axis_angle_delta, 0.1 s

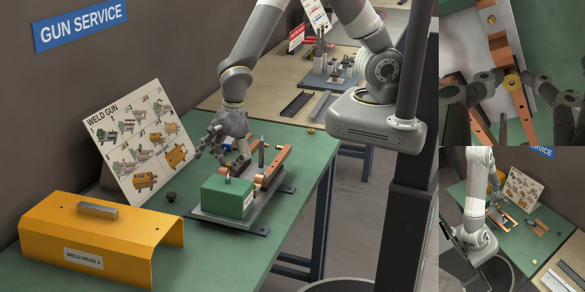R 396 306 110, 6 0 -100, 97 -23 6, 20, tips 0 -23 175, 30 101 173, 0 21 178, -30 96 176. Base. Camera -300 1595 851, 45 -79 -42, -87 -49 0

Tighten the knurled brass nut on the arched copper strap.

position: -0.1 -0.6 0.0; rotation: -0.81 0.41 -0.42 0.5; gripper: 0.7; thumb: 0.0 0.2 0.0; index: 0.0 0.3 -0.1; middle: 0.0 -0.3 -0.1; ring: 0.0 0.2 -0.1
base: 0.0 0.0 0.0
